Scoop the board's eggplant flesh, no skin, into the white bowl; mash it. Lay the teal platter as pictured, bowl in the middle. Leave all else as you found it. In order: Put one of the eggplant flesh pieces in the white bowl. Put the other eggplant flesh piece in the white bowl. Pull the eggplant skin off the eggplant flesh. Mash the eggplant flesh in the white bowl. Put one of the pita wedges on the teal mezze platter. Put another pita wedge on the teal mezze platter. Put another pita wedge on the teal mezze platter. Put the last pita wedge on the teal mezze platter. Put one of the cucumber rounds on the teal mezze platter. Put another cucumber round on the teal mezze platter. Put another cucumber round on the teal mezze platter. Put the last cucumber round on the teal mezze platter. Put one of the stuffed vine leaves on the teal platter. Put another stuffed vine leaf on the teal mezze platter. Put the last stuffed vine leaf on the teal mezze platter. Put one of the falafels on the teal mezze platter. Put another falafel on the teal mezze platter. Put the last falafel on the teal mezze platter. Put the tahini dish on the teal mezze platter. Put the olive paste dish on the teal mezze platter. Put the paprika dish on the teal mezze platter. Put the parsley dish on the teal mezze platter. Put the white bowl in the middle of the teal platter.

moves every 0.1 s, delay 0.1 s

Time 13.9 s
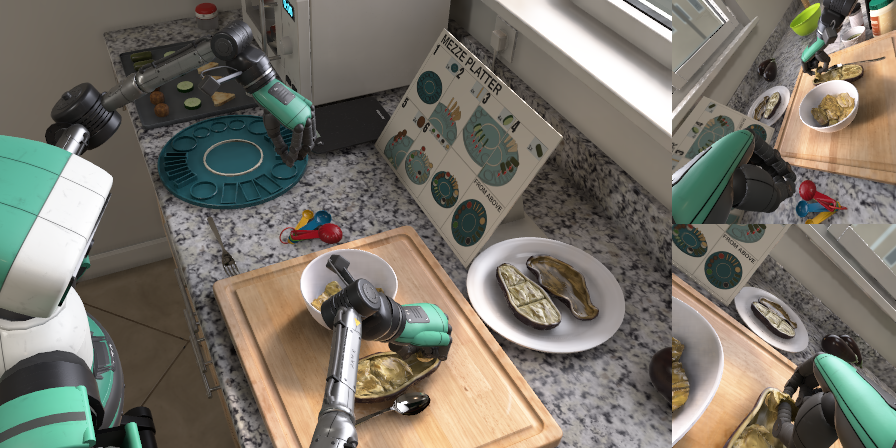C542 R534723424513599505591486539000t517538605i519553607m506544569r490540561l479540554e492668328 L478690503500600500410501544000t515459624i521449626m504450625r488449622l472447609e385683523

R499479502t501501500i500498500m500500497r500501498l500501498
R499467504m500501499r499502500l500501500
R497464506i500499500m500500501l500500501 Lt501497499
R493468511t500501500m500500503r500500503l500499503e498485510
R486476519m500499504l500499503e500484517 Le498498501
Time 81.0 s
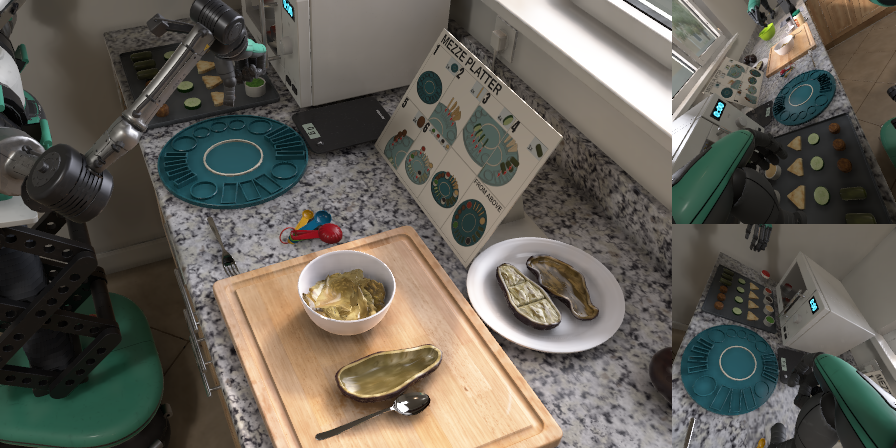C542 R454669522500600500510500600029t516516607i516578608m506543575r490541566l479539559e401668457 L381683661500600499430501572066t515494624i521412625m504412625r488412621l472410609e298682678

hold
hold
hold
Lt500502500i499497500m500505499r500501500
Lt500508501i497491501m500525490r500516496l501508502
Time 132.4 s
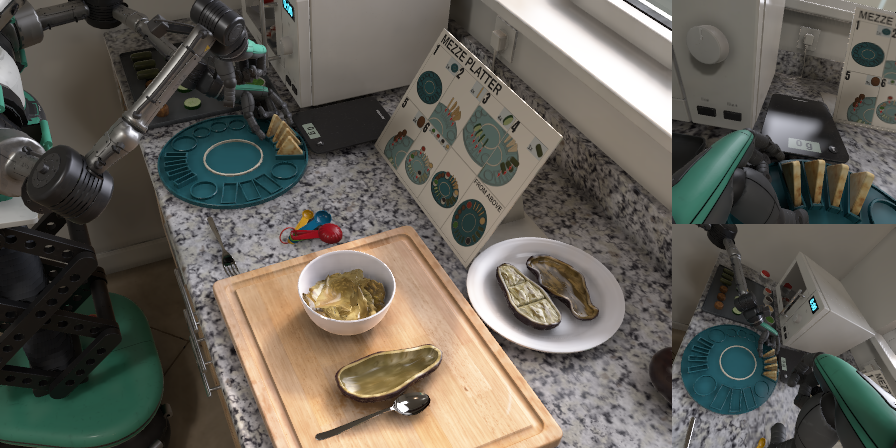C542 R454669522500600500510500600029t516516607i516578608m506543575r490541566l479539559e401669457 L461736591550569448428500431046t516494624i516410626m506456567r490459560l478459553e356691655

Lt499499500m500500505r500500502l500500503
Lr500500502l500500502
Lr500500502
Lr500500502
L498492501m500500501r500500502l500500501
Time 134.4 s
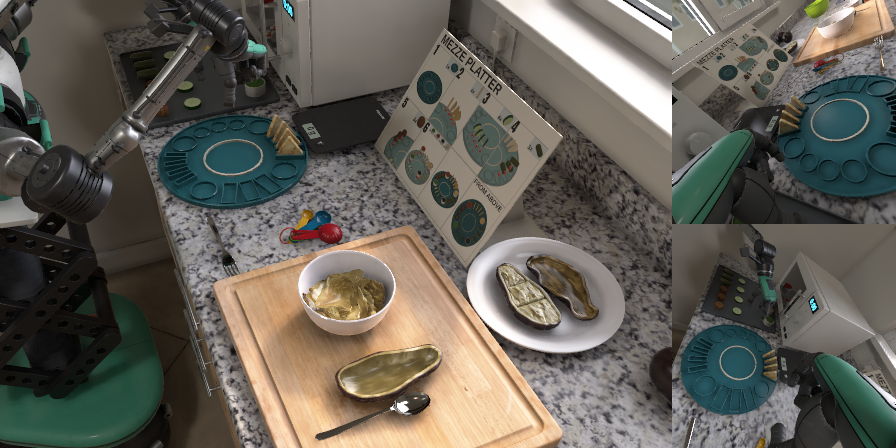C542 R454669522500600500510500600029t516516607i516578608m506543575r490541566l479539559e401668457 L423718614503600491417508555045t515494624i515413626m506457574r490460566l479461560e328675673

L468509517515532489500e474509511
L468509517514532489500
L473513515513528490500
L479522512510522493500
L487522507506514496500
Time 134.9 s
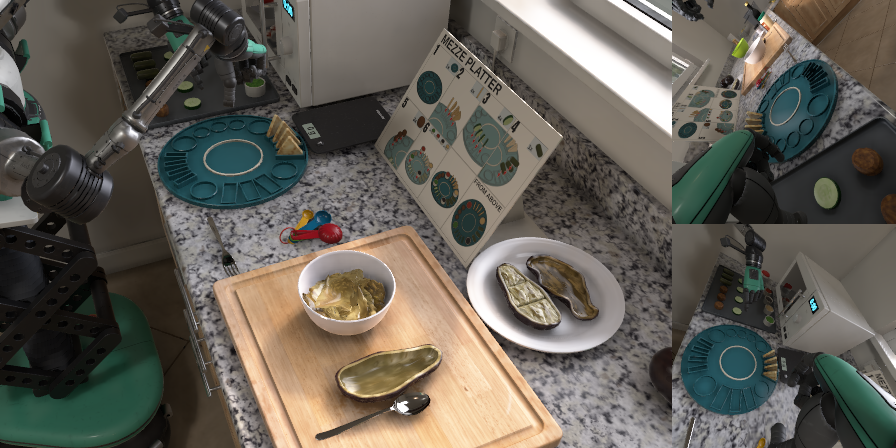C542 R454669522500600500510500600029t516516607i516578608m506543575r490541566l479539559e401668457 L410723622519598508452502588045t515494624i515413626m506457574r490460566l479461560e318679676

L494513503
hold
L500500500500500500500
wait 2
Lt500495500i500504500
hold
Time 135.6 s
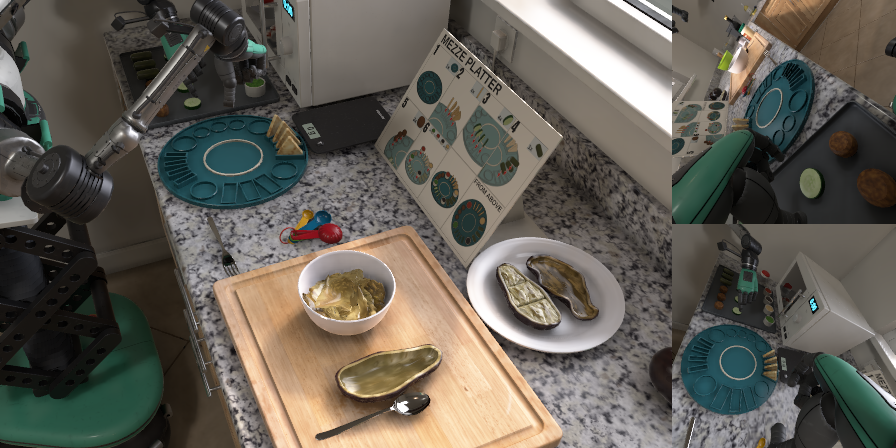C542 R454669522500600500510500600029t516516607i516578608m506543575r490541566l479539559e401668457 L408727623522597509460500591045t515494624i515413626m506457574r490460566l479461560e315682677

Li500504500
Lt500501500i501500500
Lt500496500i500505500m500500499
Lt500499500i500502500m500499500
Lt500498500i500502500m500500499
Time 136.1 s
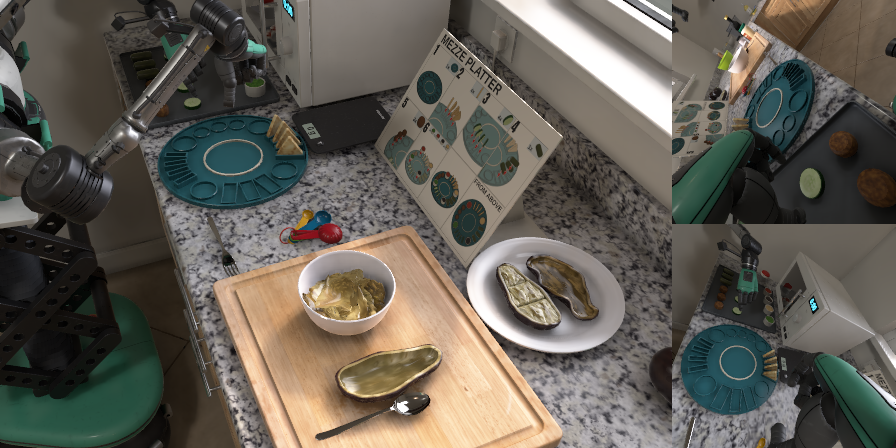C542 R454669522500600500510500600029t516516607i516578608m506543575r490541566l479539559e401668457 L408727623522597509460500591037t515489624i515419626m506457574r490460566l479461560e315682677

Lt501493500i501506500m500500499r500500499l500500499
L499503500503500495500t500499500i500500499m500501500r499500500l500500501
L496508499507500485500i500499500m500500501r500500501l500500501
L493511498509500478500m500500501r500500501l500500501
L492512498510500475500
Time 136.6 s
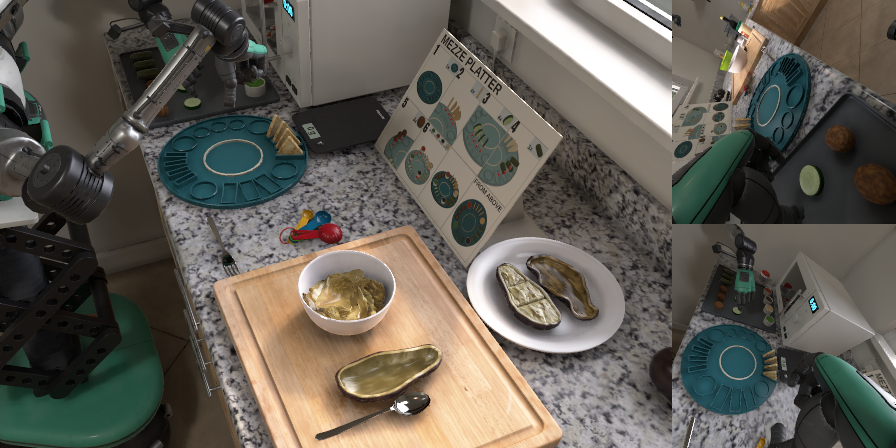C542 R454669522500600500510500600029t516516607i516578608m506543575r490541566l479539559e401668457 L408729623535593516459500591033t515486624i515420625m506457574r490460566l479461560e312683678

L494514498509500477500
L495518497508500480500
L497520498505500486500
L498520499
L499515500501500498500
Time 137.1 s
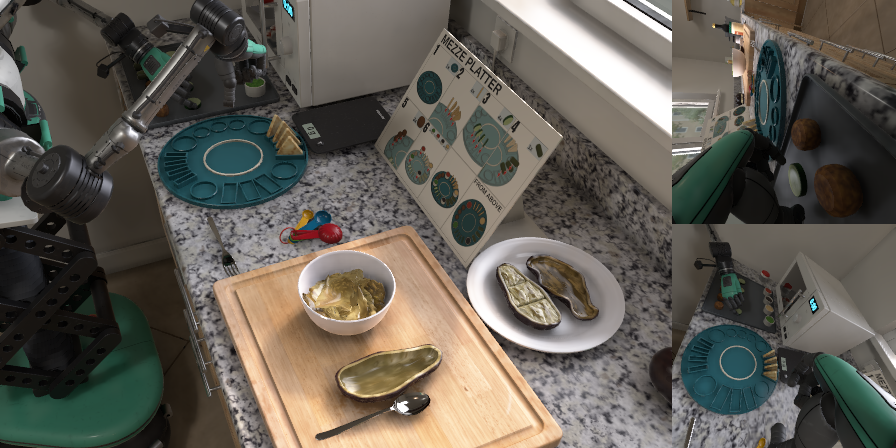C542 R454669522500600500510500600029t516516607i516578608m506543575r490541566l479539559e401668457 L406737622562573527459501591034t515487624i515419626m506457574r490460566l479461560e300688678

hold
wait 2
L501502501t502496500i501503500
Lt502494500i501505500
L502502500
Lt502495500i501505500
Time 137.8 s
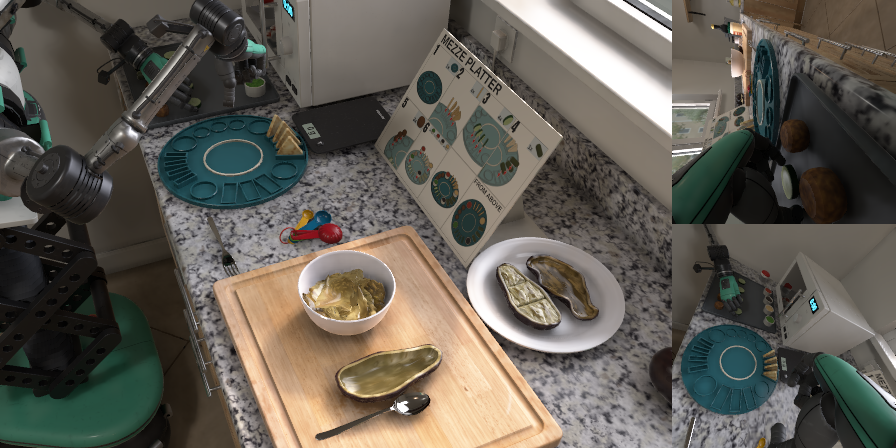C542 R454669522500600500510500600029t516516607i516578608m506543575r490541566l479539559e401668457 L406739622563572527459501591033t513486624i514420625m506457574r490460566l479461560e299689678

L501502501t502496500i501505500
Lt502496500i501505500
Lt502496500
Lt501496500i500505500
Lt501496500i500506500
Lt501496500
Lt502499500i501502500
Lt502496499i501506499r500500499l500500499
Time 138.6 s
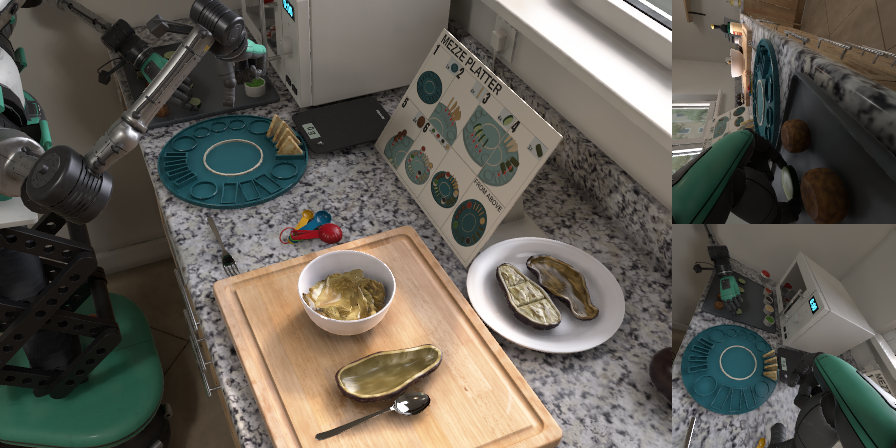C542 R454669522500600500510500600029t516516607i516578608m506543575r490541566l479539559e401668457 L407739622563572527459501591024t513480624i514425626m506457574r490460566l479461560e300689678

Lt503492498i502510498m500500497r500500497l501500497
L500502501t502488498i502514497
Lm500500497r500500497
Li502512498m500500497r500500497l501500497
Lm500500497r500500497
L500499501m500500497r500500497
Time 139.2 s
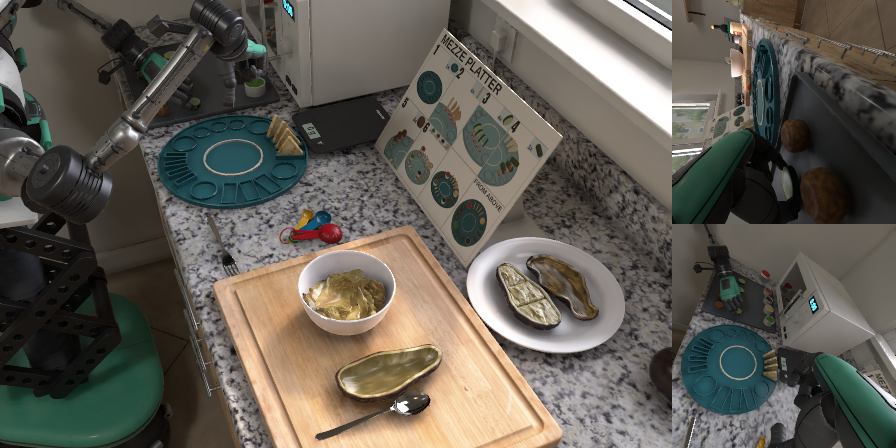C542 R454669522500600500510500600029t516516607i516578608m506543575r490541566l479539559e401668457 L407739622563572527459501591021t513478624i514427625m506457571r490460563l479461557e300689678

L500487501m500500497r500500497l500500498
L500472499500499501500e500489500
L501461492498495503500t501493499i501507499m500500497r500499497l500500498e508485500
L502460482495489505500t501496500i500504500m500499498r500499499l500499499e521485499
L505470469491480509500r499498500e541486497
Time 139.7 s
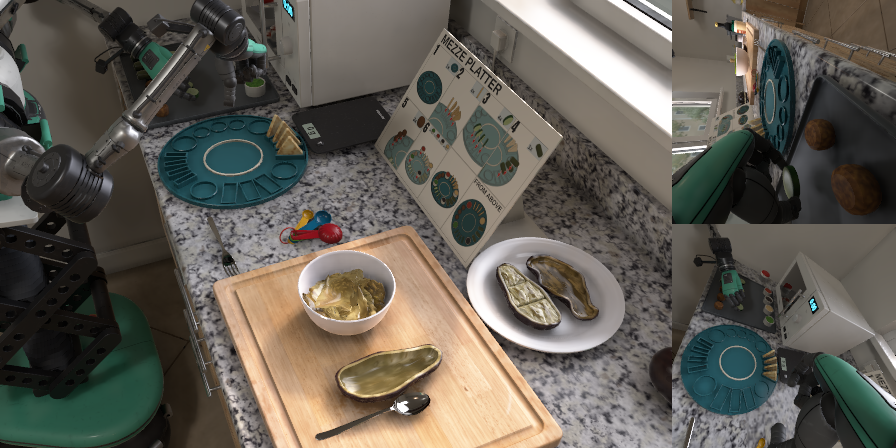C542 R454669522501600500510500600029t516516607i516578608m506543575r490541566l479539559e401668457 L407730621561574528457501590021t514478624i515428625m506457566r490460559l479461553e300686678

L508479459487472511500i500505499m500499501l500499500e559485491
L509485454485468512500t500495499
L508487453484468512500t500493499i501507499
L507488453484468511500t500492499i501508499m500500499r500499499l500499500
L507490454484468510500t500491498i501509498m500500498r500499498l500499499
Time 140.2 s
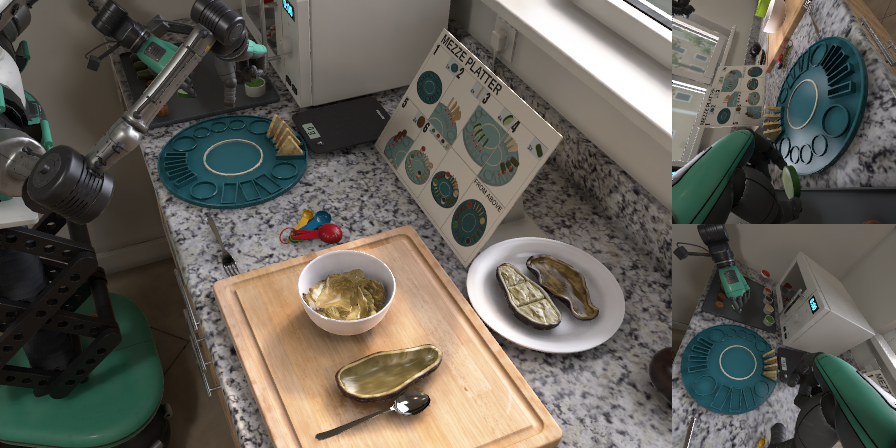C542 R454669522500600500510500600029t516516607i516578608m506543575r490541566l479539559e401669457 L410719602532589532420507560023t515479624i515427625m506455566r490459559l478460553e329678673

L507492454483467508500t500490498i501510498e552488461
L507494454482467505500t501489498i502511498m500500498r500499498l500499499
L505496455481468503500i501510498l500500499
L504498456481468501500
L504500457481468499500t501489498
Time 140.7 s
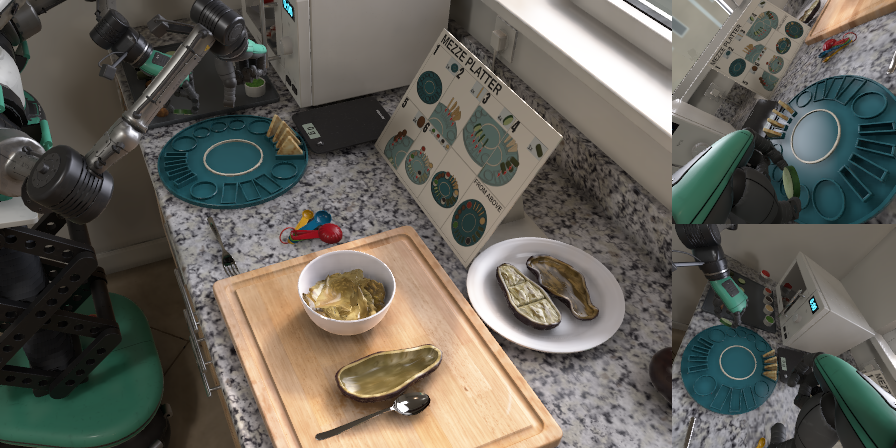C542 R454669522500600500510500600029t516516607i516578608m506543575r490541566l479539559e401668457 L413716578507599512400507504022t514479624i516428625m506455563r490457556l478458552e356674654

L504501456481468497500e527503457
L504502456481468496500
L503504457481468495500e519499457
L502512463484472496500e514497461
L502521471487478496500e510500467
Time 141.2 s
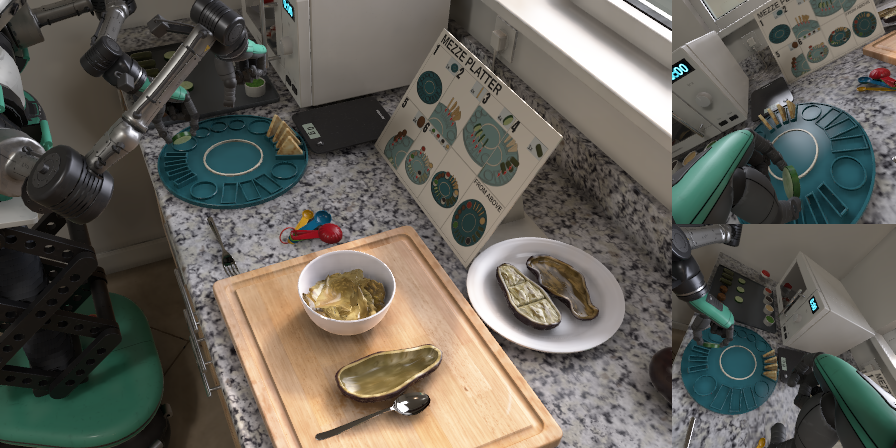C542 R454669522500600500510500600029t516516607i516578608m506543575r490541566l479539559e401668457 L417717555515598484415504448022t514479624i515428625m506455563r490457556l478459551e370676633

L501529483492487498500e506506481
L500529494
L500519500t500490498i501509498
Lt500491499i501508499
Lt500495499i501504499
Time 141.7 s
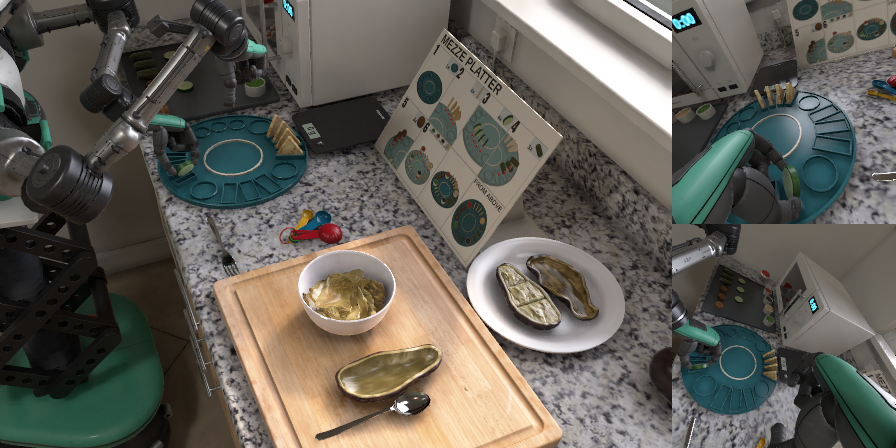C542 R454669522500600500510500600029t516516607i516578608m506543575r490541566l479539559e401668457 L418729546522594476428500431022t514479624i515428625m506455563r490457556l478459551e373678624

Lm500500502r500501501l501500501
L500500500t501496499r500501502l501501502
L500504501501499500500m500500503
L500507501502499499500
L501507499500499497500
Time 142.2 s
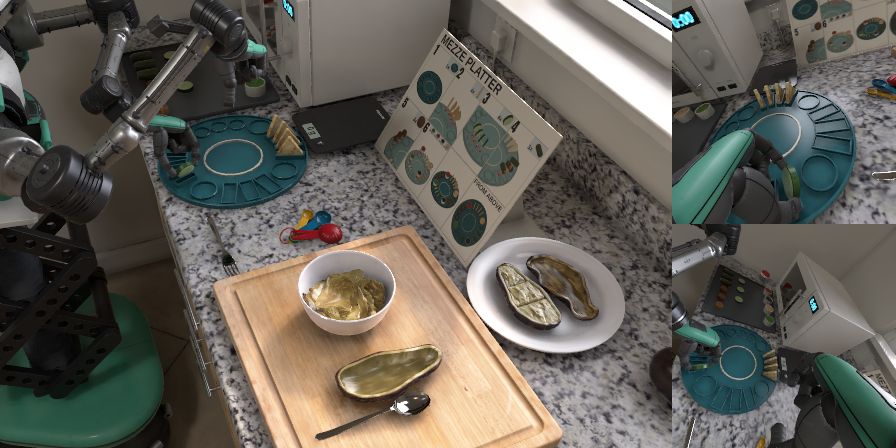C542 R454669522500600500510500600029t516516607i516578608m506543575r490541566l479539559e401668457 L418729546523595476428500431023t514479624i515427625m506455565r490458558l478459553e373679624

L501505498496499495500
L500504501492500492500
L497504504489500490500
L496504505489500490500r500500501l500500501
L496504505490500491500e495505517
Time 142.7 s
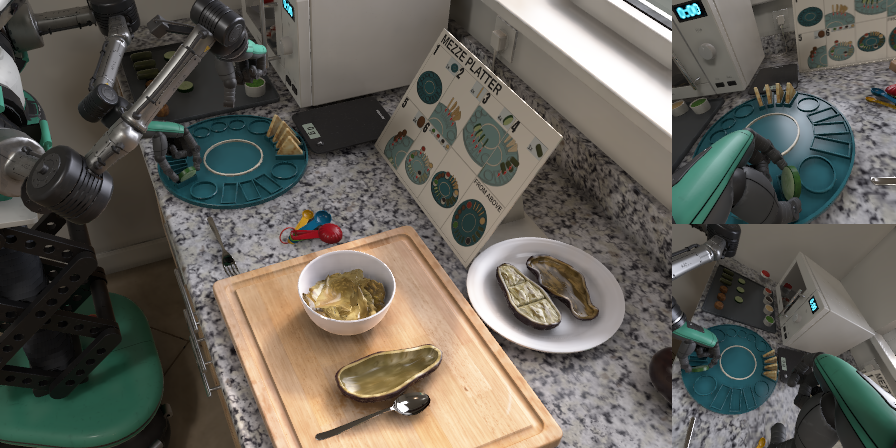C542 R454669521500600500510500600029t516516607i516578608m506543575r490541566l479539559e401668457 L418732546533589469428502430023t514479624i515427625m506455566r490458558l478460553e373682627

L498503503494500495500
L499501501497500498500
hold
hold
Lt500496500i500503500
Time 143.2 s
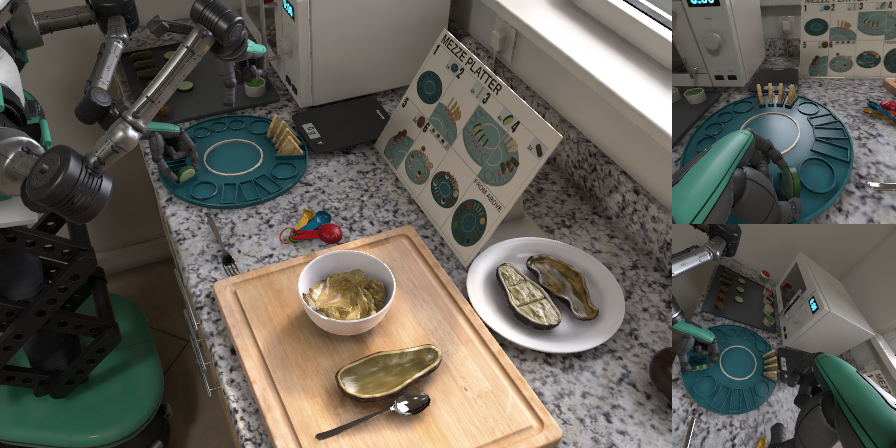C542 R454669522500600500510500600029t516516607i516578608m506543575r490541566l479539559e401668457 L417733547540583460429501430023t514479624i515427625m506455566r490458559l478460554e371683632

Lt500499500i500501500
Lt500501500i500499500
Li500499500
Lt500502500i500498500
Lt500503500i500498500
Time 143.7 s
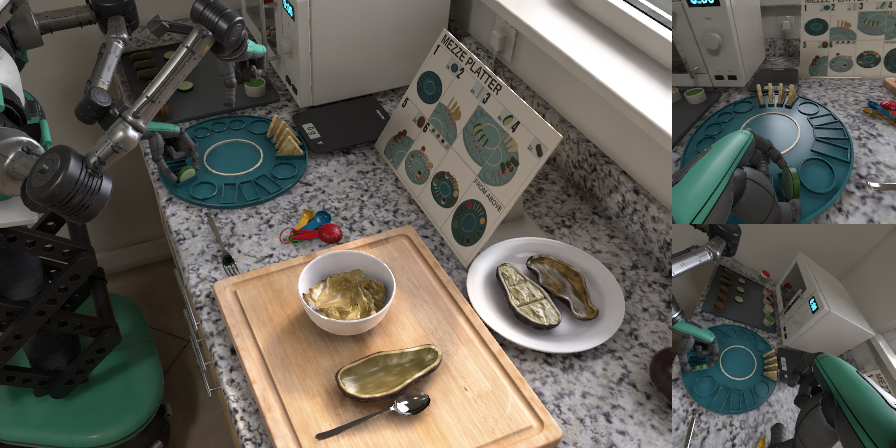C542 R454669522500600500510500600029t516516607i516578608m506543575r490541566l479539559e401668457 L417733547540583461429501430025t514481624i515426625m506455566r490458559l478460554e371683632

Lt500506500i500495500m500500501r500500501l500500501
Lt501505500m500501504r500500502l501501502
Lt501504500i500496500m500501505r500500503l501501504
Lm500500505l501501504
Lm500500504r500500502
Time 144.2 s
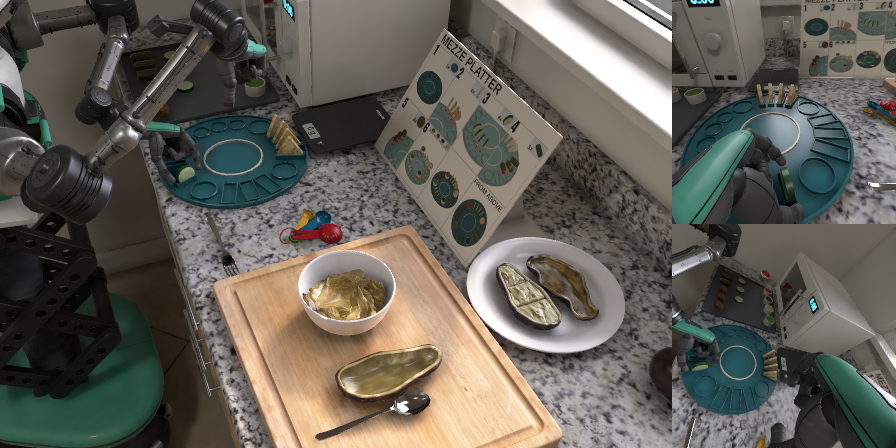C542 R454669522500600500510500600029t516516607i516578608m506543575r490541566l479539559e401668457 L417733547540583461429501430034t515487624i515420625m506456571r490458562l479461557e371683632

Lm500500503r500500502l500500502
hold
Lr500500502
Lr500501501
Lr500501501
L499498500r500501501
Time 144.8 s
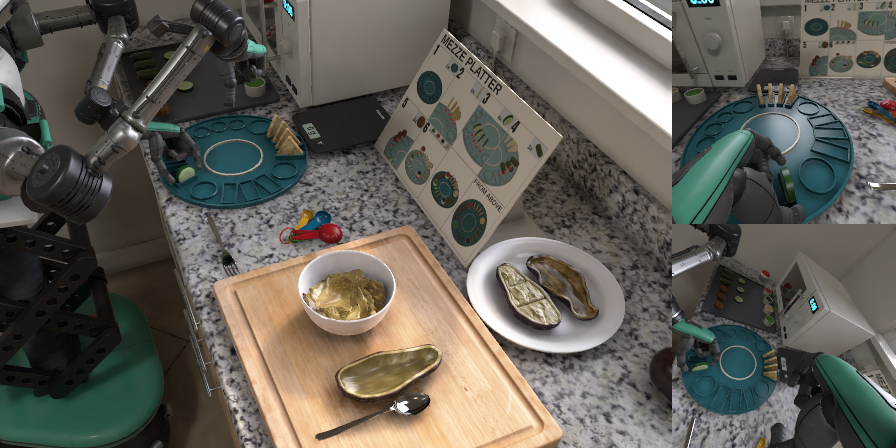C542 R454669522500600500510500600029t516516607i516578608m506543575r490541566l479539559e401668457 L417733547540583461429501430034t515487624i515420625m506456574r490459565l478461559e371683632

L497486503
L495474508501502500500
L493468521504508501500
L493470534507517502500e475479546
L494478547511525503500e461481561
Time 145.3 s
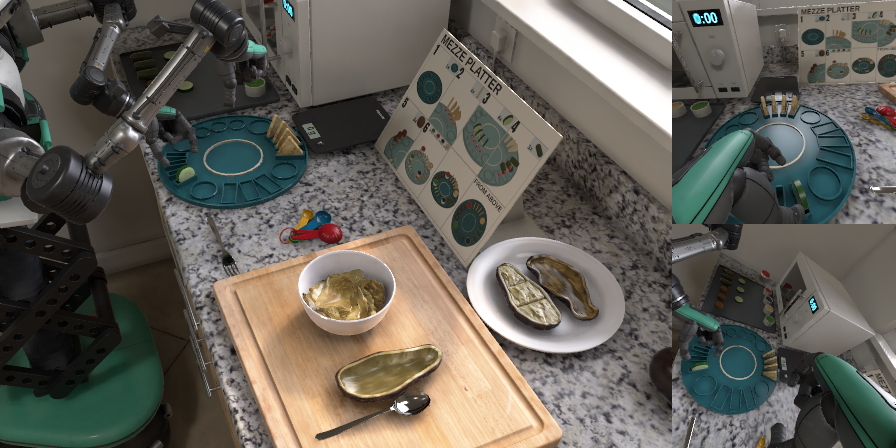C542 R454669521500600500510500600029t516516607i516578608m506543575r490541566l479539559e401668457 L415723553536585461424503436034t515487624i515420625m506456574r490459566l479461559e368679637

L495486554513530504500e450488564
L495490556514533504500e443493559
L495491556515534504500
L495493555515534502500
L496494556515533500500
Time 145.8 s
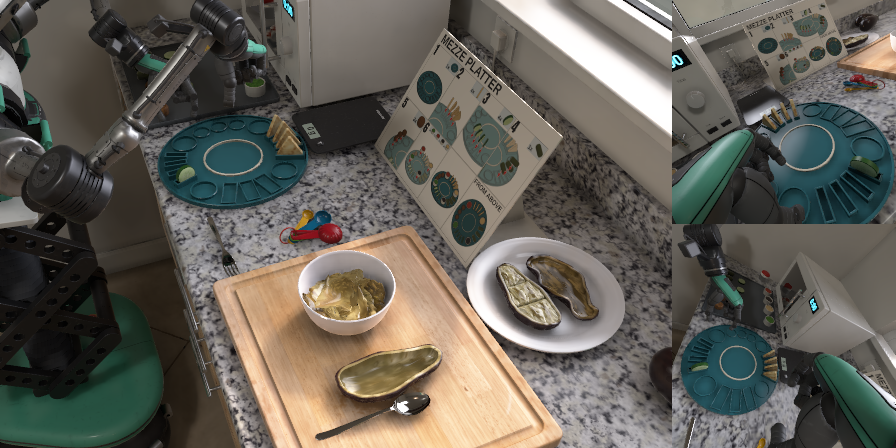C542 R454669522500600500510500600029t516516607i516578608m506543575r490541566l479539559e401669457 L410717580510595470401506486034t515487624i515420625m506456574r490459566l479461559e343674665

L494498556515533498500
L493500556515533497500
L493503556514534495500e461508513
L493505556514534493500
L492506556513533492500
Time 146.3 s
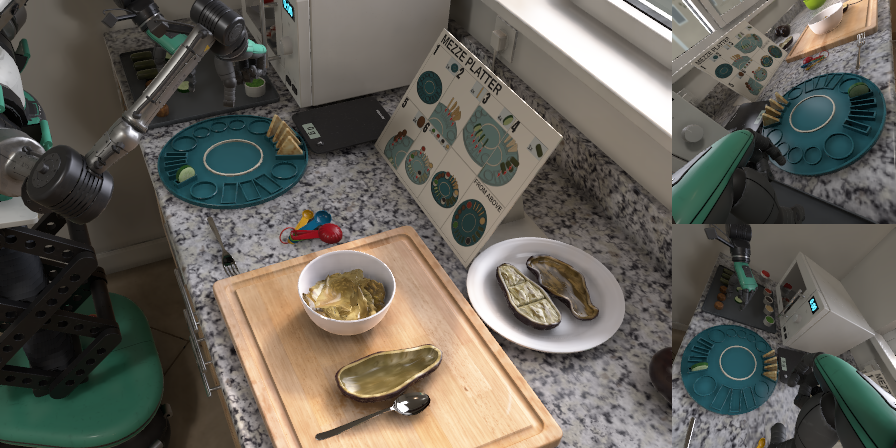C542 R454669522500600500510500600029t516516607i516578608m506543575r490541566l479539559e401669457 L406717610503600492411506545034t515487624i515420625m506456574r490459566l479461559e318678676

L491508555513533491500
L492509555513534490500
L492511553512532490500
L494517542509525493500
L496523527507517495500
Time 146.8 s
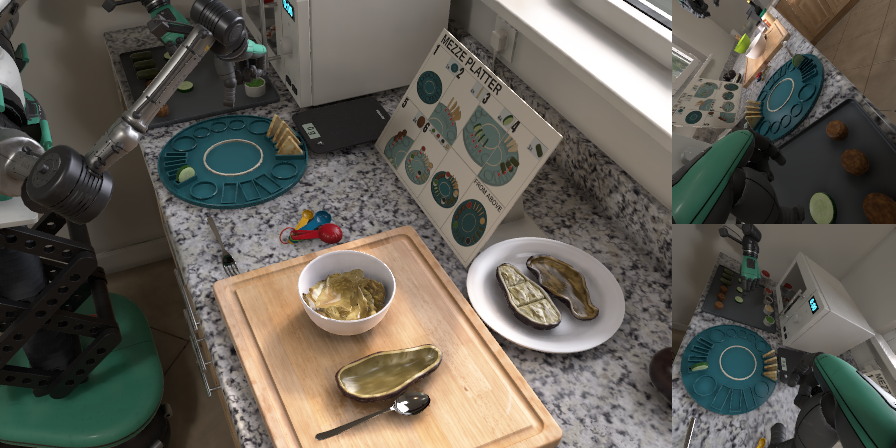C542 R454669522500600500510500600029t516516607i516578608m506543575r490541566l479539559e401668457 L401722638519598508450503586034t515487624i515420625m506456574r490459566l479461559e304684678

L498518512
hold
L500500500
hold
L500500500501500499500
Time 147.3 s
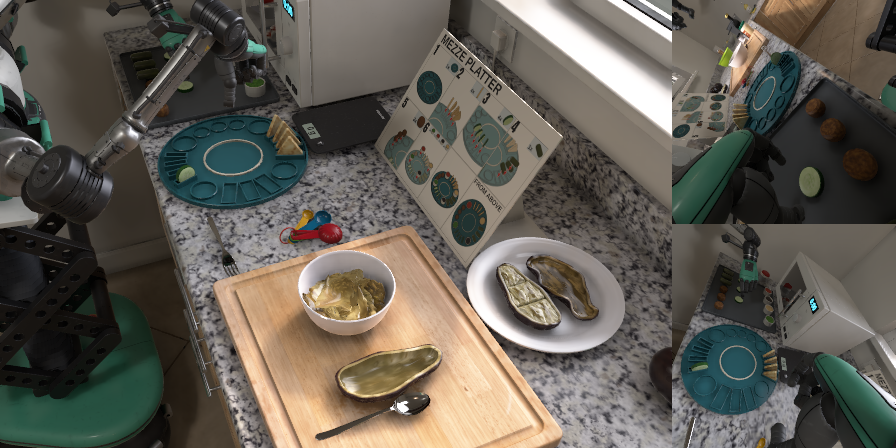C542 R454669522500600500510500600029t516516607i516578608m506543575r490541566l479539559e401668457 L400728642522597510459500591034t515487624i515420625m506456574r490459566l479461559e301686678

L498505499504500490500
L495510497508500481500
L493512496510500476500
L493512496510500476500
L495515497509500479500
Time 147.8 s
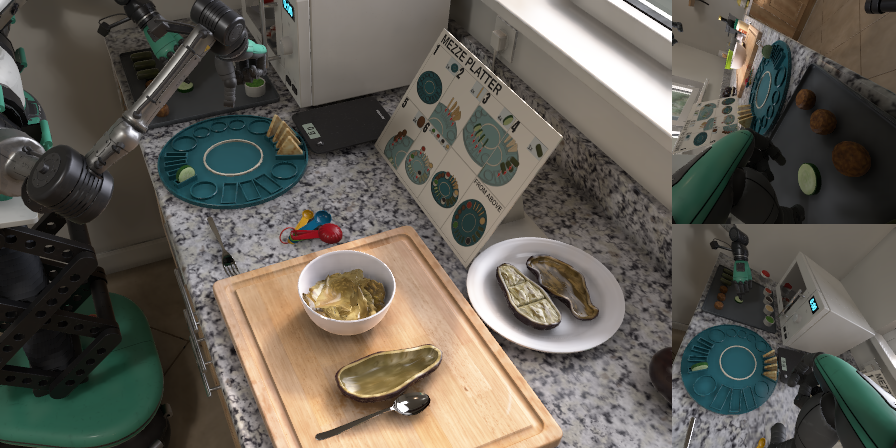C542 R454669522500600500510500600029t516516607i516578608m506543575r490541566l479539559e401668457 L400731642546586521459500591034t515487624i515420625m506456574r490459566l479461559e292687678

L496518497507500483500
L498519498504501489500
L499518499
L499511500
hold
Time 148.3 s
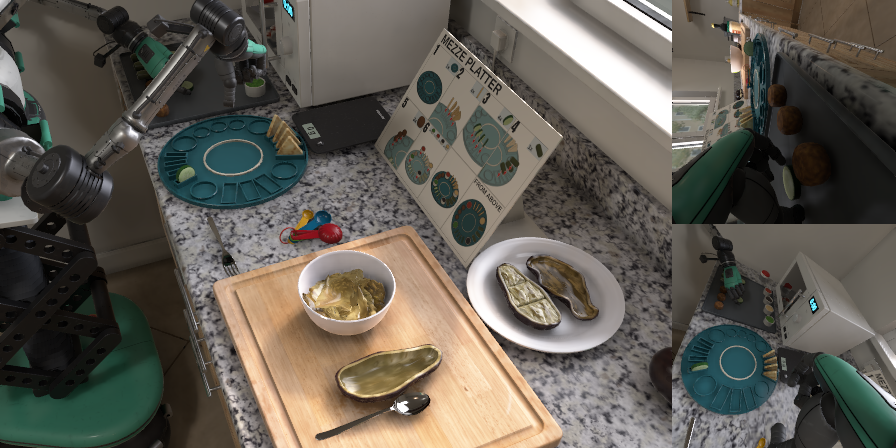C542 R454669522500600500510500600029t516516607i516578608m506543575r490541566l479539559e401668457 L399739641563572528460500592034t513487624i514420625m506456574r490459566l479461559e282689675

Lt502500500
hold
Lt502497500i501503500
L500502501t502495500i501505500
L500501501
Lt502495500
Lt502496500i501505500
Lt502496500i501505500
hold
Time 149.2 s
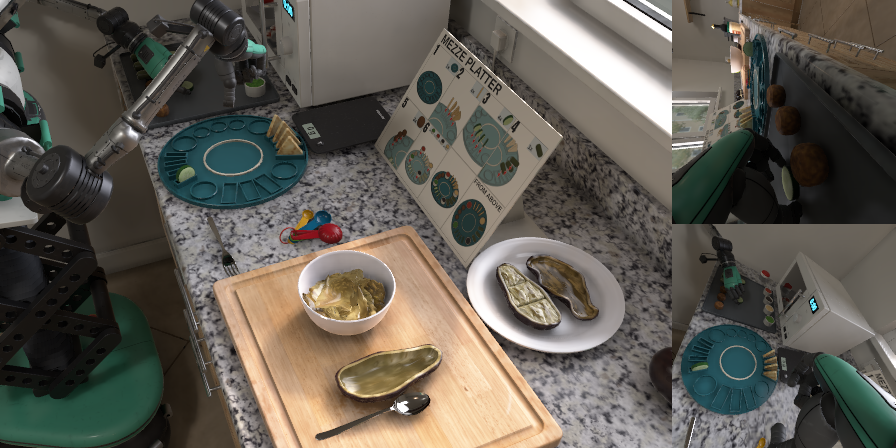C542 R454669522500600500510500600029t516516607i516578608m506543575r490541566l479539559e401668457 L399739641563572527460500592028t513483624i514423625m506456574r490459566l479461559e282689675

Lt502496500i501505500
Lt502496500
Li500505500
Lt501496500
Lt502499500i501501500
Lt502495499i502505499m500500499r500500499l500500499
Lt502491498i502510498m500500497r500500497l501500497
L500502500t502489498i502512498
Lm500500497r500500497
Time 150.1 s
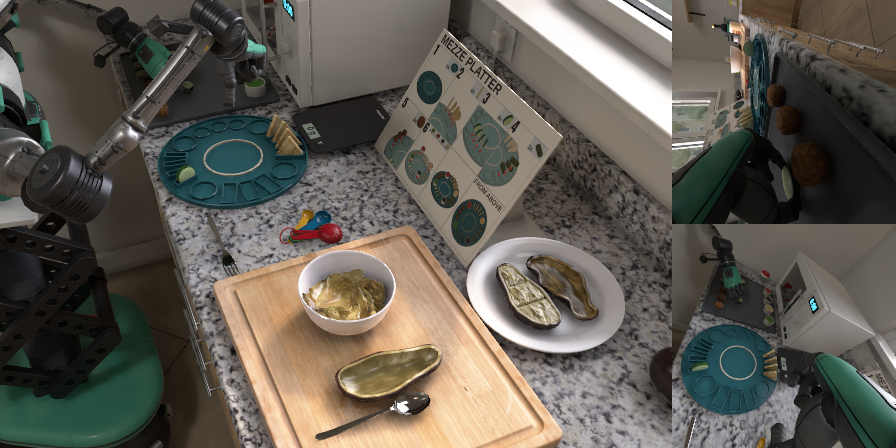C542 R454669522500600500510500600029t516516607i516578608m506543575r490541566l479539559e401668457 L399739641563572527460500592022t514479624i515427625m506456572r490459564l479461558e282689675

Lm500500497r500500497l501500498
Lt502490499m500500497l500500498
Li502511498m500500497r500500497l500500498
Lm500500497r500500497l500500498
hold
Lt502490498i502512498m500500497r500499497l500499498
hold
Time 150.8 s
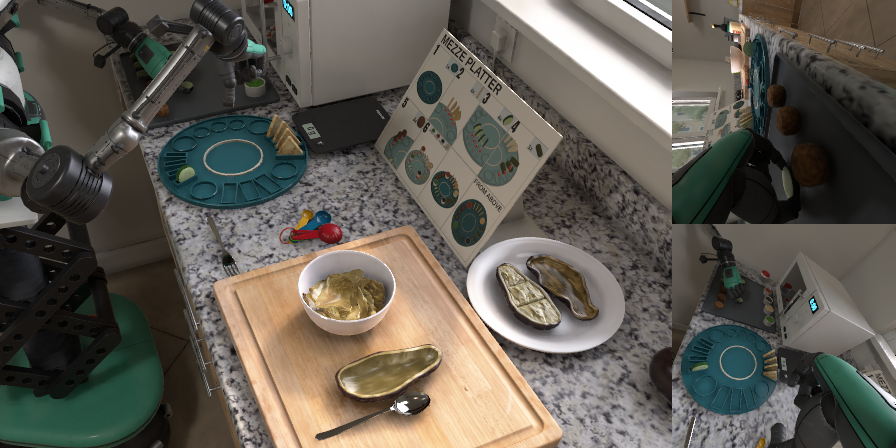C542 R454669521500600500510500600029t516516607i516578608m506543575r490541566l479539559e401668457 L399739641563572528460500592021t514478624i515427625m506456565r490459558l479460553e282689675

hold
L500487501m500499498r499499499l500499499
L500471499499499502500
L502459490497495503500
L503460478495489506500t500493499i500507499r500499499l500499499
L506470465492483509500t500496499i500504499m500500501r500499500l501500500e533494507
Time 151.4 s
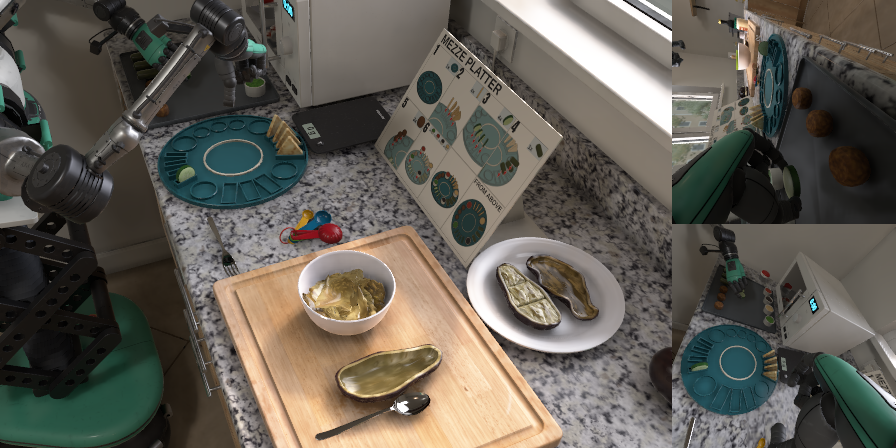C542 R454669522500600500510500600029t516516607i516578608m506543575r490541566l479539559e401668457 L399727638560575528456502590022t515478624i516428625m506455563r490458556l478459551e282688676

L508481456489478511500m500500502r500500502l501500501e548492506
L510487450487474512500m500500503l501501502e562489503
L510487444485471513500t500494499i500506499
L510487440483468513500t500492499i500507499m500500501
L510488437481467512500t501491499i501509499m500500499r500499499l500500499
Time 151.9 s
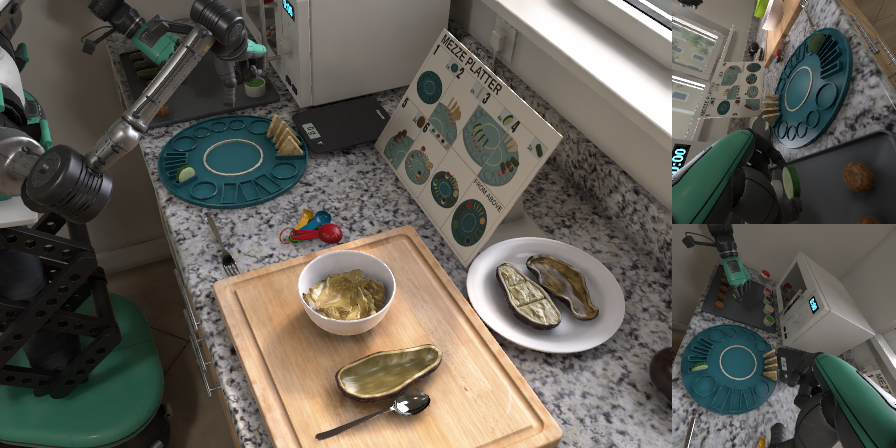C542 R454669522500600500510500600029t516516607i516578608m506543575r490541566l479539559e401668457 L404719615530591530421506562023t515479624i515427625m506455566r490458558l479459553e309683678

L510491437480467510500t501490499i502510499m500500498l500499499e574487470
L509494438479468508500t501489498i502511498r500499498e566489463
L508496439479468505500i501511498m500500498l500499499e558493460
L507498440478468502500e551498457
L507500441478468500500i501511498e545502456
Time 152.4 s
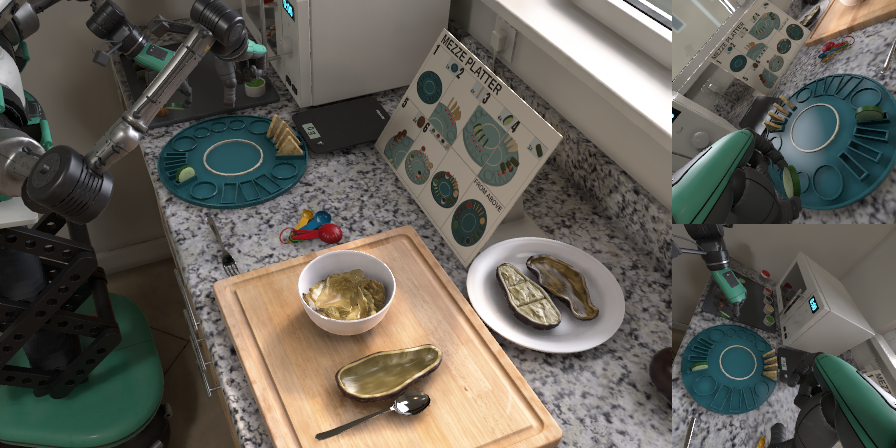C542 R454669522500600500510500600029t516516607i516578608m506543575r490541566l479539559e401668457 L409716583507600504400506506022t515478624i515428625m506455563r490457556l478458551e346678664

L506502441478468499500e541505452
L505507445479470499500e535509452
L504516454482474498500e527514457
L503524468488482499500e518517469
L502530484494491499500e508516486
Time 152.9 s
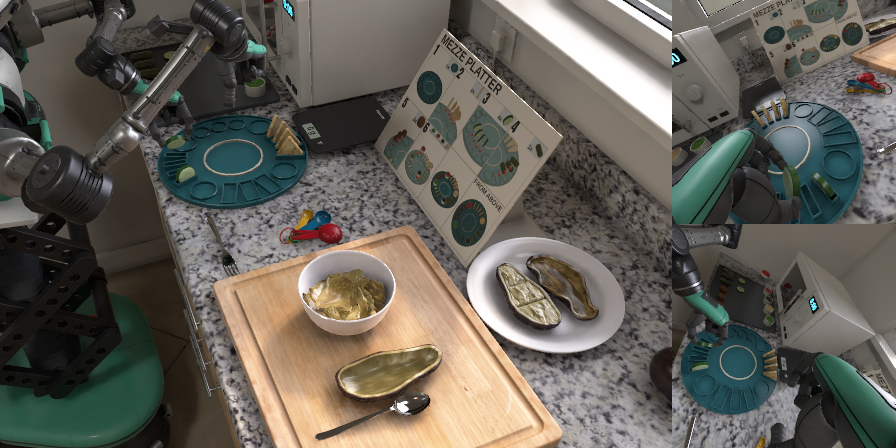C542 R454669521500600500510500600029t516516607i516578608m506543575r490541566l479539559e401669457 L413721553516595474412502453022t515478624i515428625m506455563r490457556l478458551e368683638

L501526496t500491498i501509498
L499515501t500495499i501506499
Lt500496499i501505499m500500501r500500501
Lm500500502r500501502l501501501
Lm500500503l501501502
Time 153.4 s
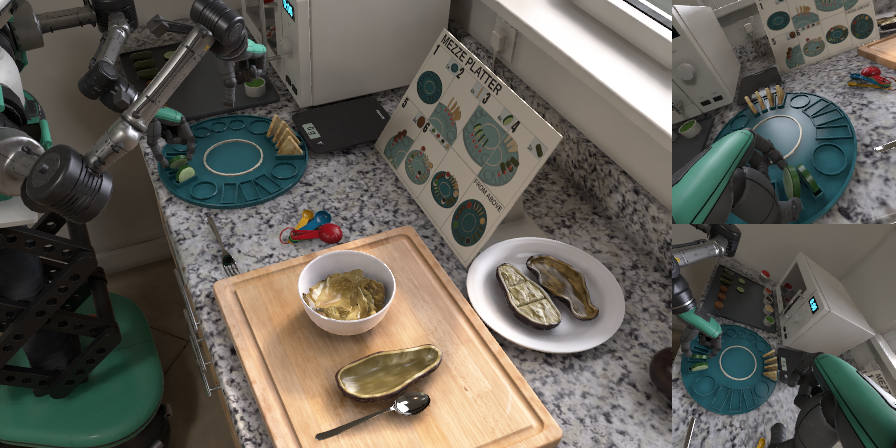C542 R454669522500600500510500600029t516516607i516578608m506543575r490541566l479539559e401668457 L413728552517595473413502451023t514480624i516428625m506455564r490457557l478458551e369686637

L500501500i500504499r500501502
L500505501
L500508500500499500500
L500508499497499499500
L500506499493499497500
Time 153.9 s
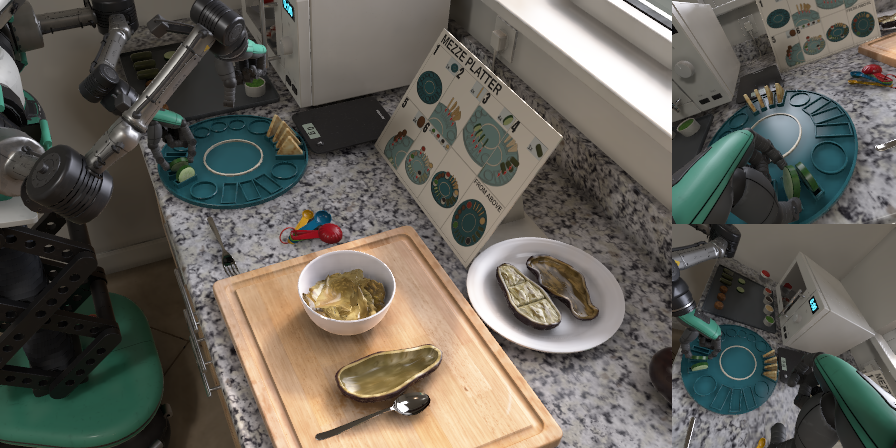C542 R454669522500600500510500600029t516516607i516578608m506543575r490541566l479539559e401668457 L414731552518595473413501450023t514479624i515427625m506455566r490458559l479459553e369687637

L500505503489500494500
L498504505487500493500
L497505506486500493500e486513523
L497504505489500494500
hold
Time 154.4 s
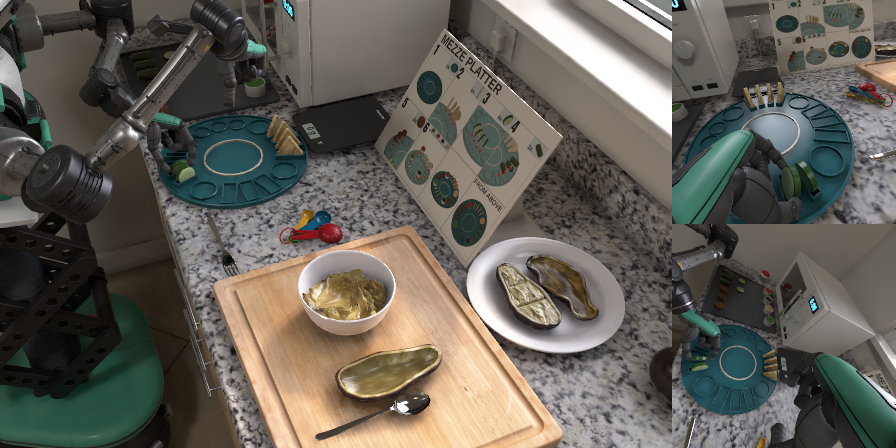C542 R454669522500600500510500600029t516516607i516578608m506543575r490541566l479539559e401668457 L413733553527585455414501450023t514479624i515427625m506455566r490458559l479459553e364693645

L499500500498500499500
L500500499
hold
Lt500497500i500503500m500500501
Lt500499500i500501500m500500501
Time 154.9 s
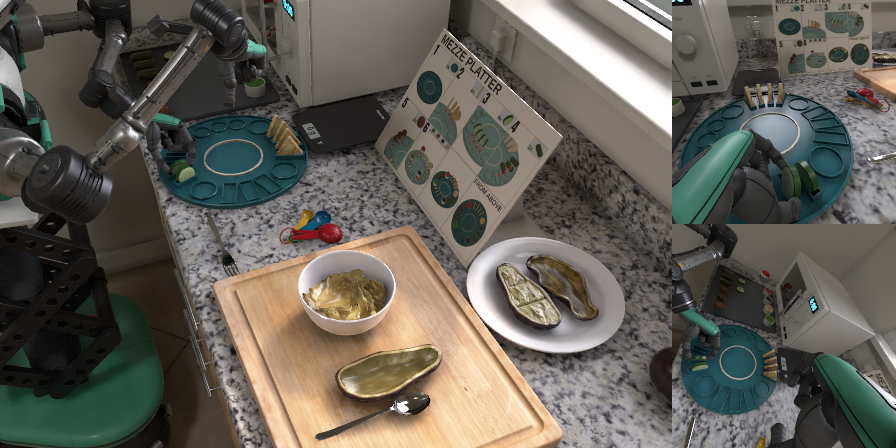C542 R454669522500600500510500600029t516516607i516578608m506543575r490541566l479539559e401668457 L413733553529583452414501450023t514479624i515427625m506455566r490458559l479459553e362695648

Lt500501500i500499500m500500499
Lt500502500i500498500m500500499
Lt500502500i500498500
Lt500503500i500497500
Lt500505500i500495500m500501503r500500502l500500502
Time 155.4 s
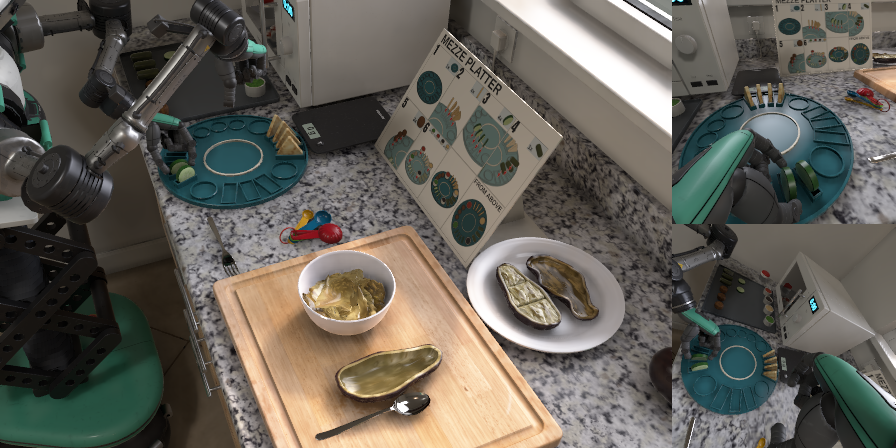C542 R454669522500600500510500600029t516516607i516578608m506543575r490541566l479539559e401668457 L413733553529583452414501449027t514482624i515425625m506455565r490458559l479459553e362695648

Lt501505500m500501505r500500503l500502503
Li500497500m500500506r500500504
Lm500500505r500500502l500501504
Li500499500m500500504r500500502
Lr500500502
